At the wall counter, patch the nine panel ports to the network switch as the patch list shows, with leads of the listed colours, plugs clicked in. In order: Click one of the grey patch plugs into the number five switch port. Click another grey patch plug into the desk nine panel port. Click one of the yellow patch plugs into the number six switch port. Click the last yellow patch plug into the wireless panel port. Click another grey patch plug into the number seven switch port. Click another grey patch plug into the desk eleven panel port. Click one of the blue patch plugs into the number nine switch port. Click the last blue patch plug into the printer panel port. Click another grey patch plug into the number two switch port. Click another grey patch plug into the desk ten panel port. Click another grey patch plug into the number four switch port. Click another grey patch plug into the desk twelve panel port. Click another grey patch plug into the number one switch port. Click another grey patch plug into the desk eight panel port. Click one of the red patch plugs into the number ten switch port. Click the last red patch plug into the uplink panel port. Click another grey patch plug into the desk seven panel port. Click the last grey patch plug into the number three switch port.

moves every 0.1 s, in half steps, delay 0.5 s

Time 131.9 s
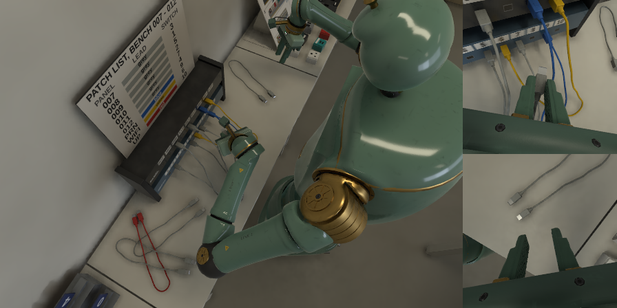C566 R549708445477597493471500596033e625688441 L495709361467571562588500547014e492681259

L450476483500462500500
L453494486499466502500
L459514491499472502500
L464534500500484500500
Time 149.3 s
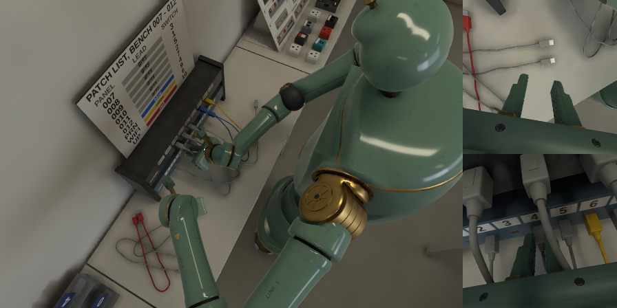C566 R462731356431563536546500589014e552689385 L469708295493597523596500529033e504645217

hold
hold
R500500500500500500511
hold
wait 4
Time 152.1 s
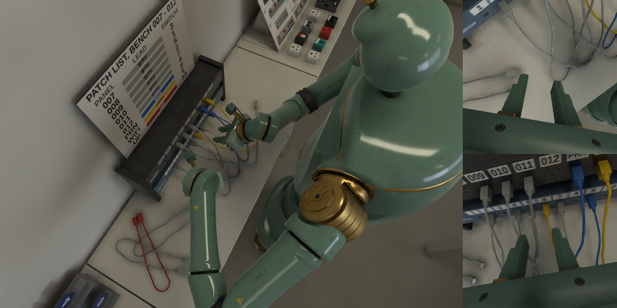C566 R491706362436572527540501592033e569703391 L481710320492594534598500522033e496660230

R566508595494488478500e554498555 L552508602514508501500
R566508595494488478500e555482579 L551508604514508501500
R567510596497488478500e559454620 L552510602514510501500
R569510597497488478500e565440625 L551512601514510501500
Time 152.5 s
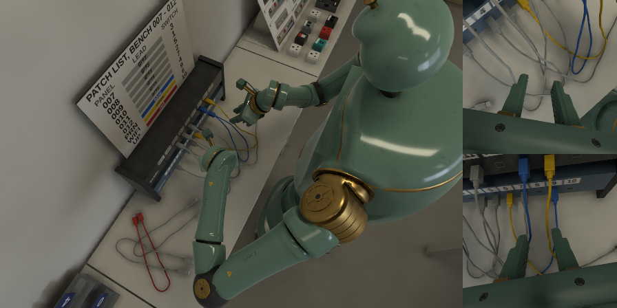C566 R505708381445582517531501595033e582707402 L492712341493590543599500516033e491672246

R569508597496488476500e570444598 L551514601514508501500
R567508596496488476500e571452568 L547522598514508501500
R567508596497486478500e569456552 L547532595514508501500
R568510594497486478500e565458543 L547542593514508501500
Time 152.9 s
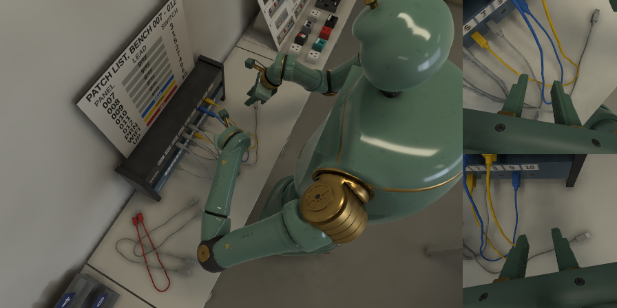C566 R518709400456589510522500597033e594706415 L502714362495585552600500510033e492683264

R563508585498488480500e554462535 L546546590513508500500
R538504552500494487500e532474520 L545550589513508500500
R512500520 L541552583512508501500
L530560562510506500500
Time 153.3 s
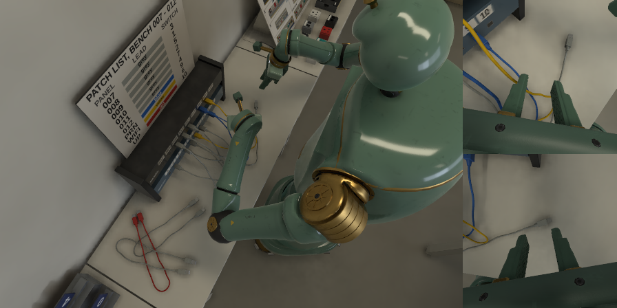C566 R532711419470595504513500599033e608695436 L513717383498580560600499503033e498691282

L519562538507504501500
L508542516
hold
L498504496
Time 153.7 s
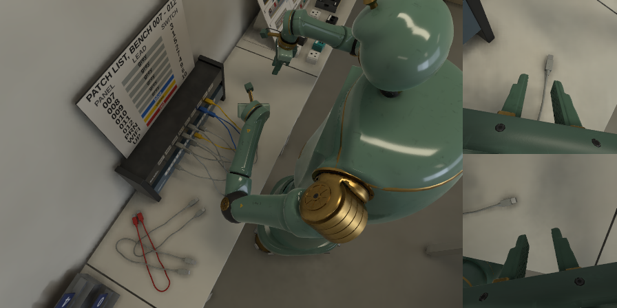C566 R544712436482598500505500600033e619688442 L522726403502574567600499497033e506696296

hold
L499506502
L499520512500496500500
L498534522500494500500
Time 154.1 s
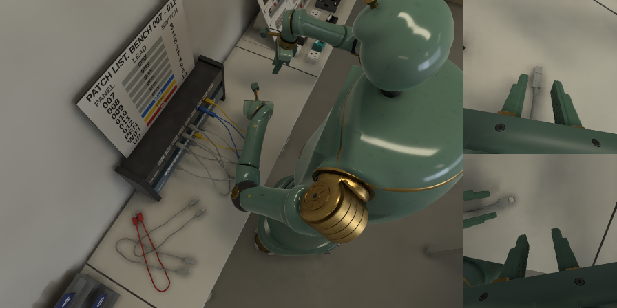C566 R544713436483598501505500600033e619688442 L527737413504571570600500494033e513698303

L501536521
L500530513500498500500
L501518506
L500506500
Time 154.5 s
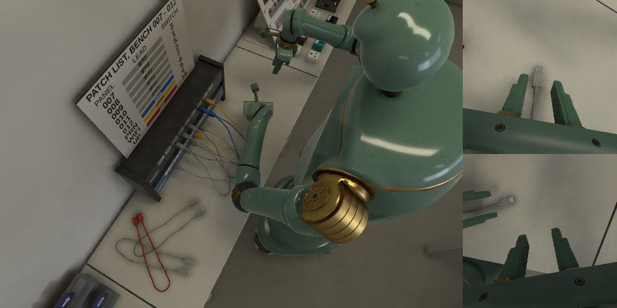C566 R544712436483598501505500600033e619687442 L527738413504571571600500494033e513699303

hold
L501498498500500500467
hold
hold
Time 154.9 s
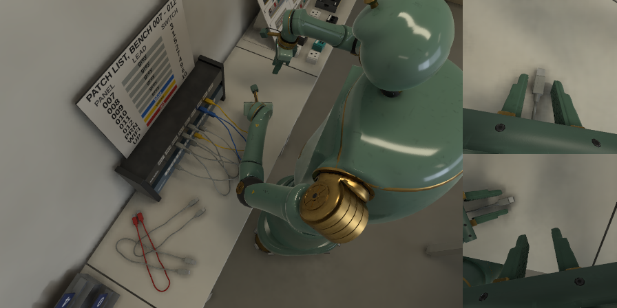C566 R544713436483598501505500600033e619687442 L527745417502571571600500497033e517699306

hold
hold
hold
L500464500500490500500
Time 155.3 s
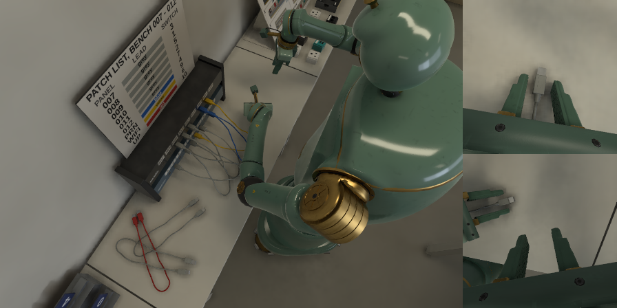C566 R544712436483598501505500600033e619688442 L527746417502571571600500497031e517699307

L497430498500482500500
L481412482500474500500
L460414464502470501500
L447422448500464500500e498512470
L440432443500462500500
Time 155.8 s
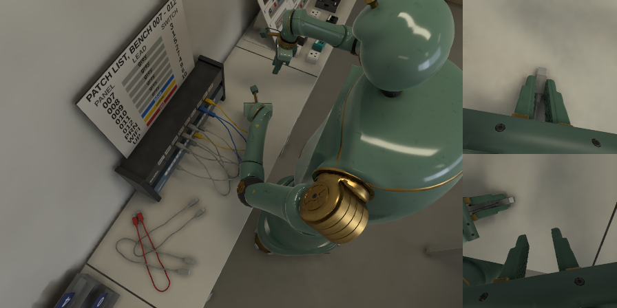C566 R544713436483598501505500600033e619688442 L527745417502571570600500498014e517699307

L439436442499460502500
L439438442499460502500
L439438439499460502500
L439440439500460500500
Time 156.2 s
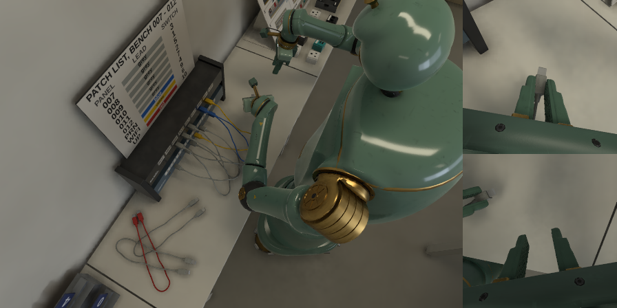C566 R544713436483598501505500600033e619688442 L522728412489571570599500516014e519701303

L439442439500458500500
L437446441499458502500e518504509
L440456440499460502500
L440464440499460502500
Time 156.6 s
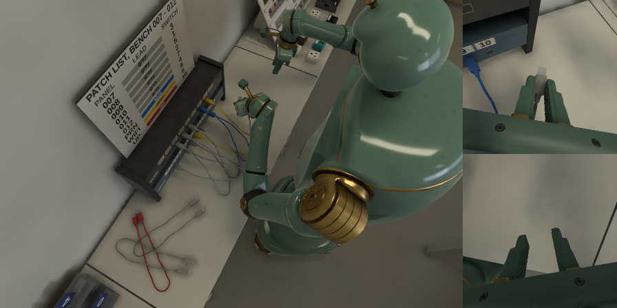C566 R544712436483598501505500600033e619688443 L510715400471571564591500542014e520704298

L440472440499460502500
L439478442499460502500
L446498450499466502500e502502497
L457520461500472500500e492502484
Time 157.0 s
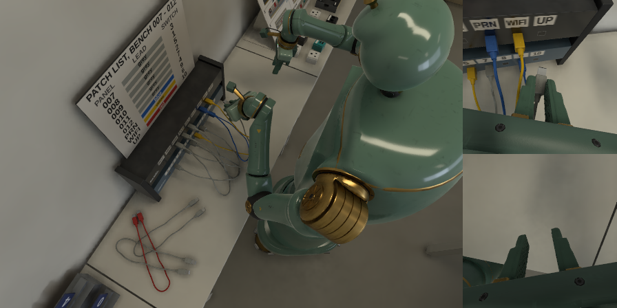C566 R544712436483598501505500600033e619688443 L497704388454571554576500566014e524705298

L464536482500484500500e483502476
L472542501
L482528506
hold
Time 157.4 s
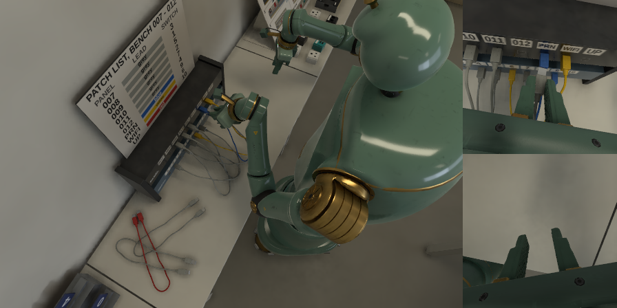C566 R544713436483598501505500600033e619688442 L485699376441571539555500583014e528706300

hold
hold
hold
hold
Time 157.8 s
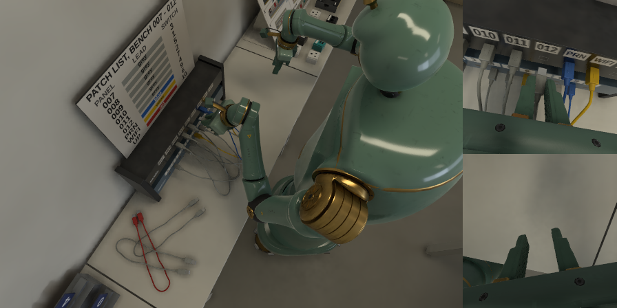C566 R544712436483598501505500600033e619688443 L478706374438571533547500588014e525706296

hold
L499500502
L493498505
L491498505
L491498505
L492498504
L492498504
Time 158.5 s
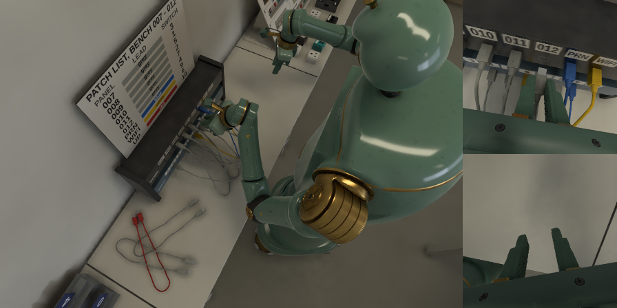C566 R544712436483598501505500600033e619688443 L477707374438571533547500588014e524706295

L492500504
L491500505
L492498504
L491498505
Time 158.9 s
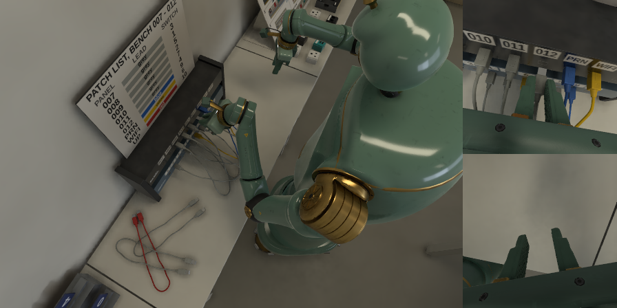C566 R544713436483598501505500600033e619688443 L476706375438571533547500588014e523706296

L488500506
L488500506
L489500507
R500500500 L487500507
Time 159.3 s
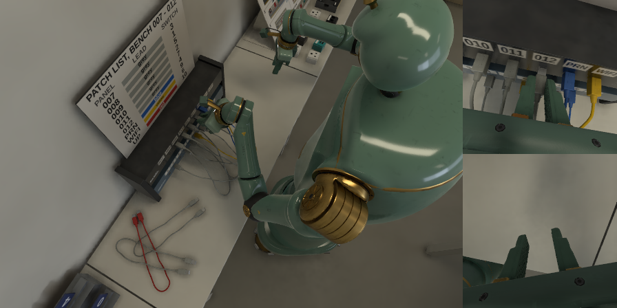C566 R544712436483598501505500600033e619688443 L474706376438571533547500588014e522705297

L483500509
L483500509
L491500505
L496500502
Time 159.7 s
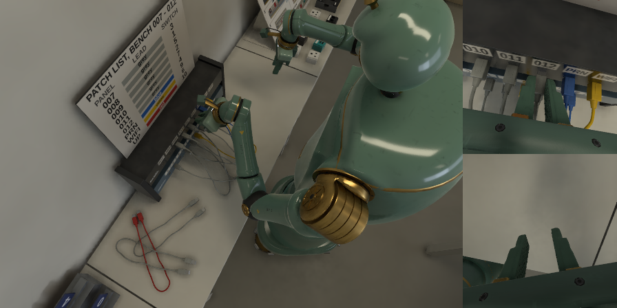C566 R544712436483598501505500600033e619688443 L472706376438571533547500588014e521704298

L500500500
L504500498
L504500498
hold
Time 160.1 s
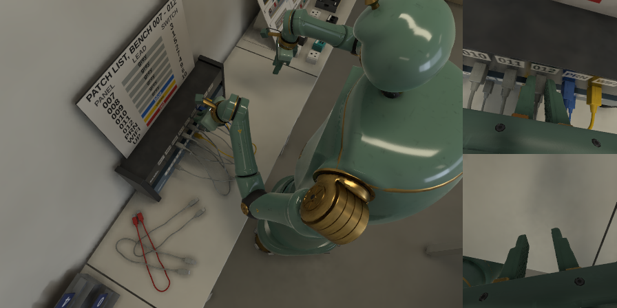C566 R544712436483598501505500600033e619688443 L471706377438572533547500588014e520704299

L504500498500500500500
hold
L504500498500500500511
hold
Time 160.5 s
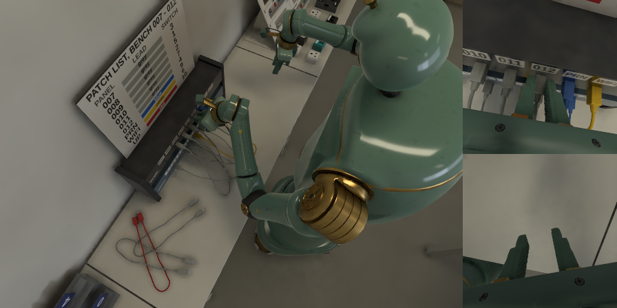C566 R544713436483598501505500600033e619688443 L471706377438571533547500588014e520704298

hold
hold
L503496500
L519476489498502499500e508502503
L534454476498506499508
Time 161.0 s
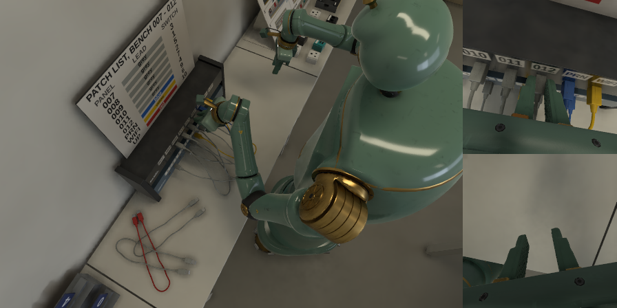C566 R544713436483598501505500600033e619688443 L471706377437570533547500588024e520704298

L529458459500518500500
L513476451500530500500
L498492448500538500500
L491500450500540500500
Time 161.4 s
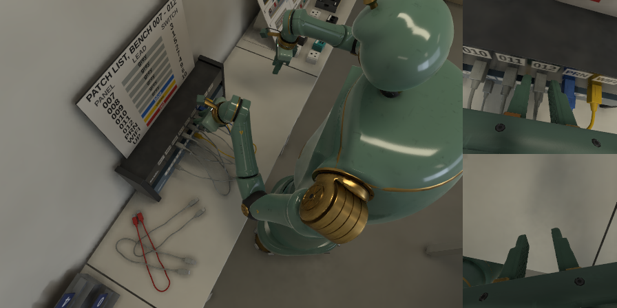C566 R544713436483598501505500600033e619688443 L472706377437570533547500588025e521704298

L489506453500540500500
L489506453500540500500
L486506453498540499500
L486506453498542499500
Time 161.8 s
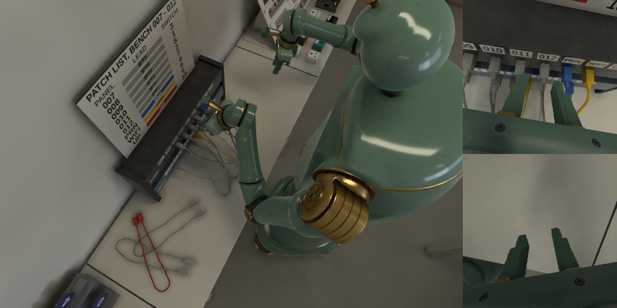C566 R544713436483598501505500600033e619688442 L477699370442571541557500582033e522706293

L489506453501542498500
L489506453501540498500
L489506453500540500500
L487508455500540500500
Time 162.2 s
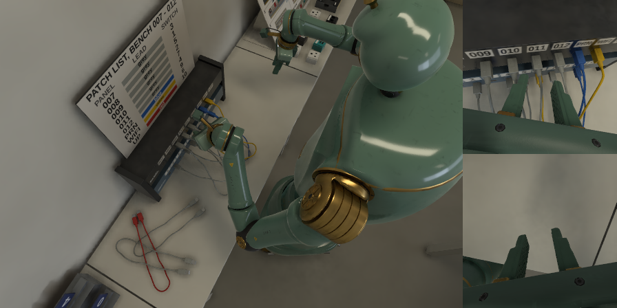C566 R544713436483598501505500600033e619688442 L475700360456571555578500562033e515704274

L490510454500540500500
L489510453500542500500
L487516455501542498500e495478471
L489524456501540498500
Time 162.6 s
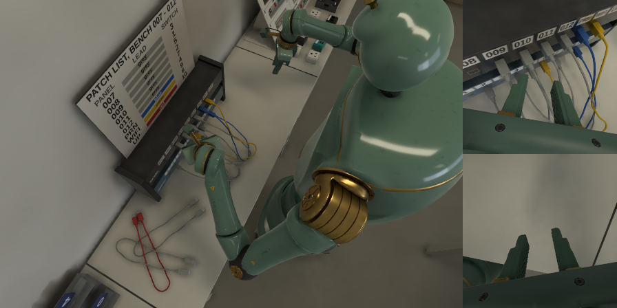C566 R544712436483598501505500600033e619688442 L473701350474571566593500537033e511698256

L492536455500540500500
L490540454500540500500
L489544453500542500500
L489544456500542500500
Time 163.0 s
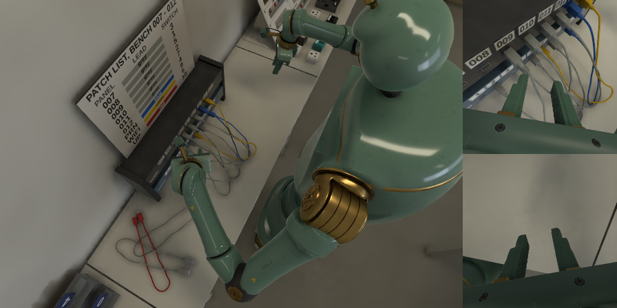C566 R544712436483598501505500600033e619688442 L470703341494571570600500509033e508690244

L489546456498540499500
L490544454497540500500
L490544454499540502500
L490544454500540500500
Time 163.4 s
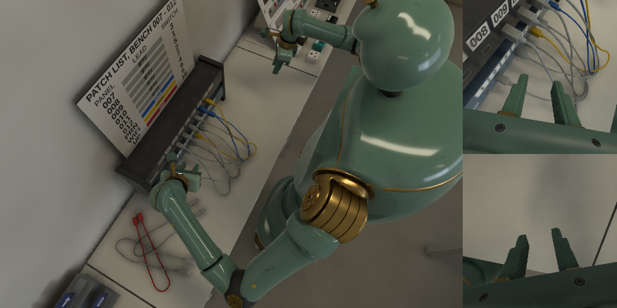C566 R544712436483598501505500600033e619688442 L468710331514570570598500480033e507688241

L490546454498540499500
L489548456497540500500
L491556463499534502500
L493562469500528500500
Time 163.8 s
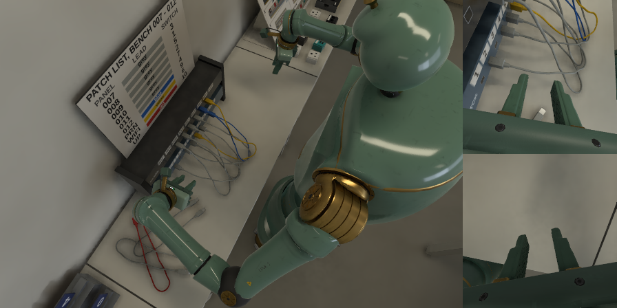C566 R544713436483598501505500600033e619688442 L465719322534570562588500452033e504686243

L498546480499516502500
L501520493499506502500
hold
L500500500
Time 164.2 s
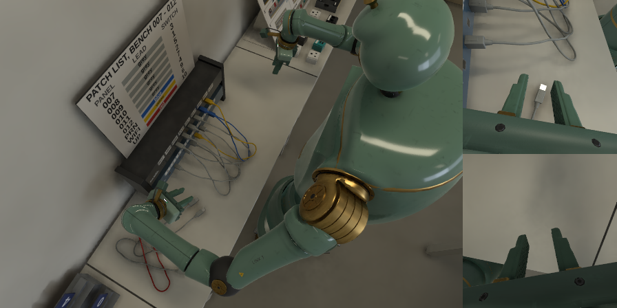C566 R544712436483598501505500600033e619688442 L462729313550570550571500429033e498684250

hold
L502500501
L509514507500492500500
L517530514502484501500e532530492
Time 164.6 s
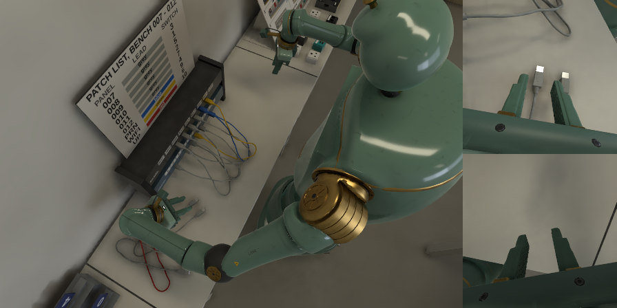C566 R544713436483598501505500600033e619688442 L461738308556570543561500420033e496685256

L517536514503486502500
L511534509502492501500
L505520504
L503508502
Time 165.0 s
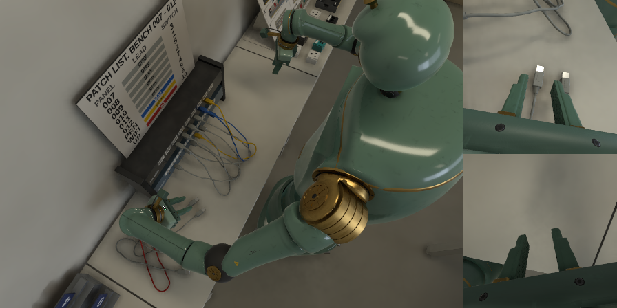C566 R544713436483598501505500600033e619688442 L461738308556571543561500421033e496685256

hold
L500498500499500502467
hold
L500500500500500500500
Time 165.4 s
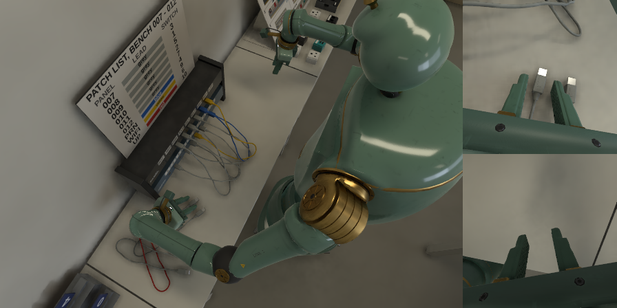C566 R544712436483598501505500600033e619688443 L464744311552570549567502426033e501690256

hold
hold
hold
L499472502500492500500
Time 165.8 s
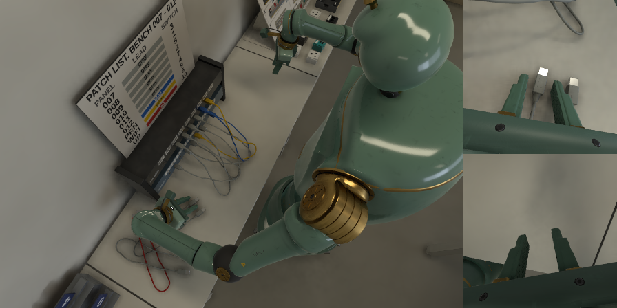C566 R544712436483598501505500600033e619688443 L465745311551571548567502426021e501690256

L498448506500482500500
L497450508500472500500
L495470509501464498500
L494482511501460498500
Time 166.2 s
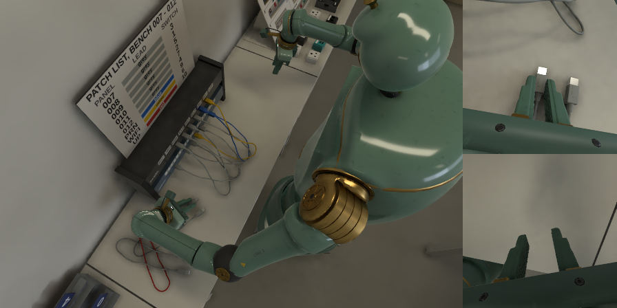C566 R544712436483598501505500600033e619688443 L464746311552571548567502426014e501690256

L494484511500460500500
L496484512500460500500
L496486512502460501500
L496486512500460500500
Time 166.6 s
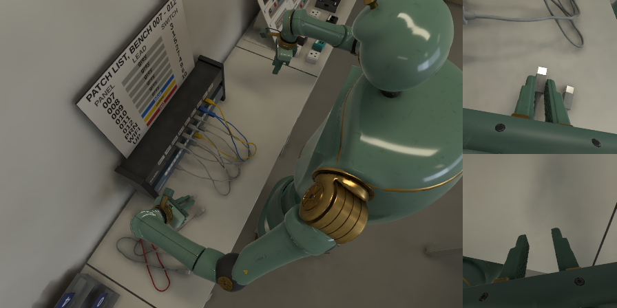C566 R544712436483598501505500600033e619688443 L464738312545571554575501434014e503689250

L494486511500460500500e538512481
L494486511500460500500e540514485
L496486512500460500500
L496486512500460500500
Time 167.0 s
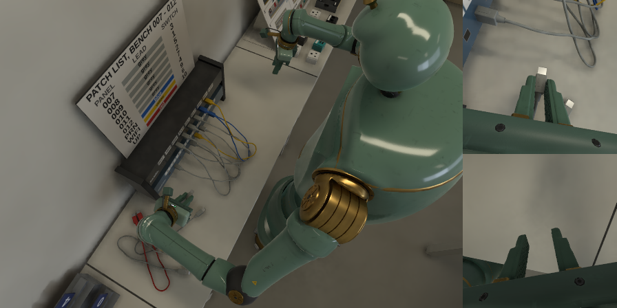C566 R544712436483598501505500600033e619688443 L463735315529571564591501458014e510691243

L494486513502460501500
L496486512502460501500
L496486512500460500500
L496486512500460500500e530520511
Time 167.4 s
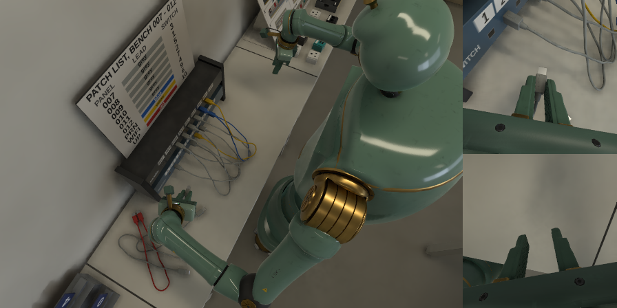C566 R544712436483598501505500600033e619688442 L462732317509571570599501486014e517693239

L494486513500460500500e531526519
L494486511500460500500e530526526
L494486511499460502500
L496486512499458502500
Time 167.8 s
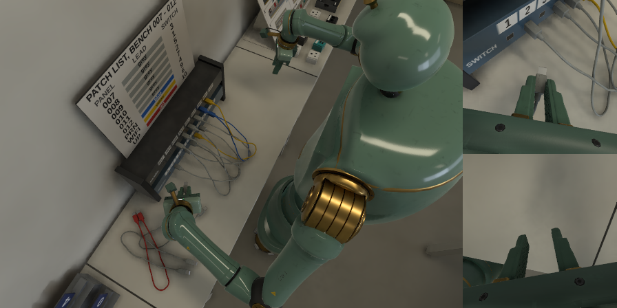C566 R544713436483598501505500600033e619688442 L460729319489571570599501515014e524695237

L496486512500458500500
L494486513500460500500
L494486513500460500500
L494486513500460500500
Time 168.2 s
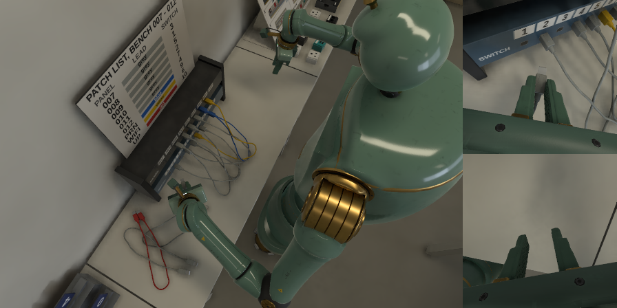C566 R544712436483598501505500600033e619688443 L459726322470571564591500542014e530700240

L496490512500460500500
L496506512500464500500
L494524511500472500500
L486540512497484500500
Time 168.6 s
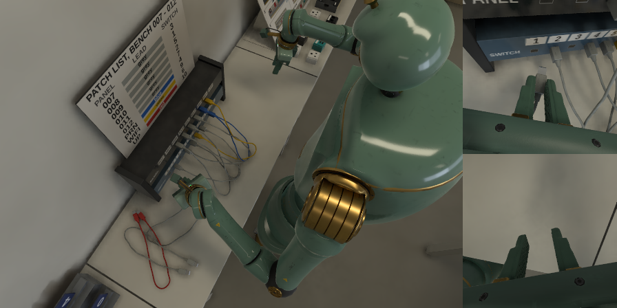C566 R544713436483598501505500600033e619688442 L458723324453571553575500567014e536706249

L479544511
L484530508
L495512503
hold
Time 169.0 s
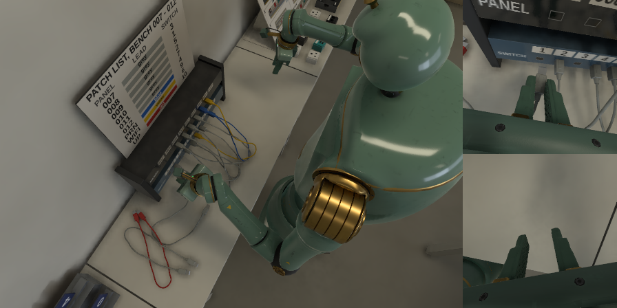C566 R544712436483598501505500600033e619687442 L457722327440571538553499585014e541711262

hold
hold
hold
hold
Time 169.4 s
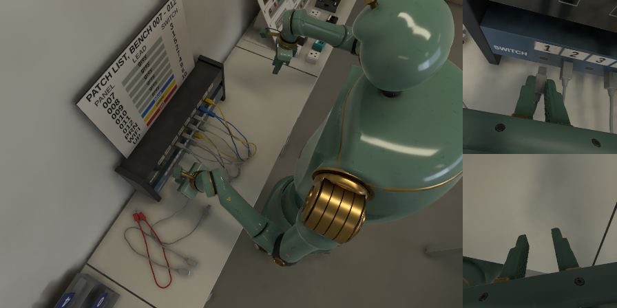C566 R544713436483598501505500600033e619688442 L454730329438571533547500588014e541712267

hold
L500498500
L494498501
L492496501
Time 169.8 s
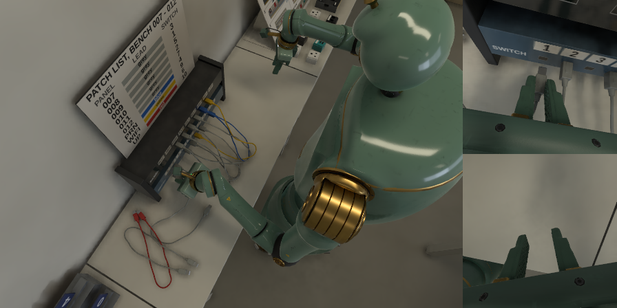C566 R544713436483598501505500600033e619688442 L454730329438571533547501588014e541712266

L490496503
L490496503
L489498504
L489498504
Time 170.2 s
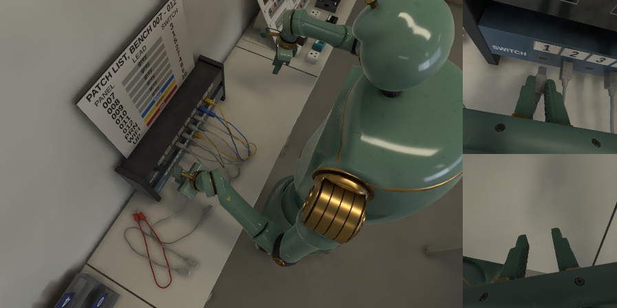C566 R544713436483598501505500600033e619688442 L454730329438571533547501588014e541712266

L491498505
L491500505
L491498505502500501500
L488498506
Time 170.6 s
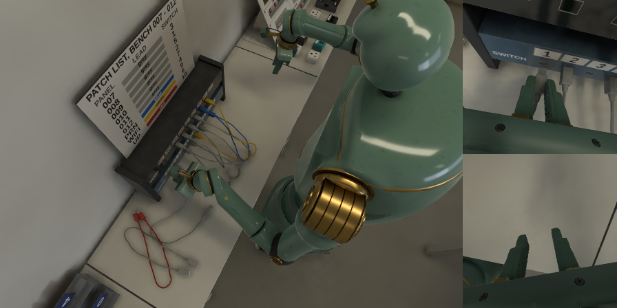C566 R544712436483598501505500600033e619688442 L452729330438571533547500588014e539712267

L487498507
L487498507
L484498508
L483498509
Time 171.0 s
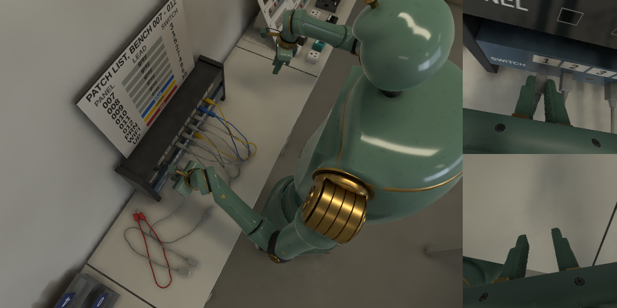C566 R544712436483598501505500600033e619688442 L450729331438571533547501588014e537711269

L488498506
L497498500
L501498498
L505498497
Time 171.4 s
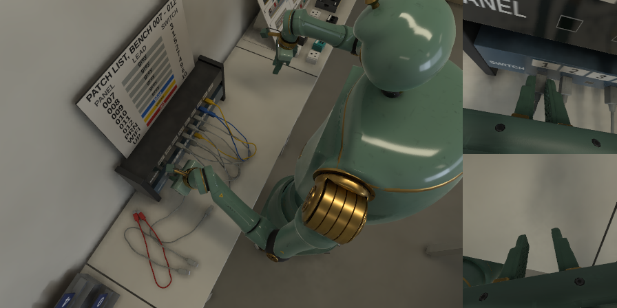C566 R544712436483598501505500600033e619688442 L448729332438571533547500588014e536711270

hold
hold
hold
L501498498
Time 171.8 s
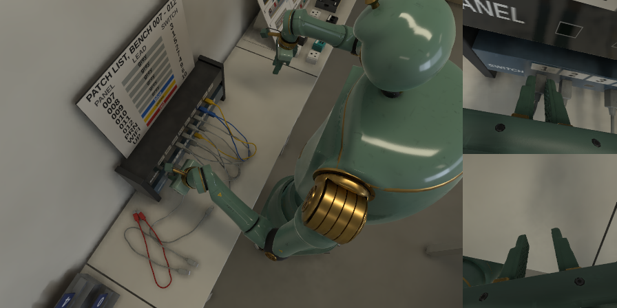C566 R544712436483598501505500600033e619688442 L448729332438571533547500588014e535711270

hold
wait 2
L501498498
hold
hold
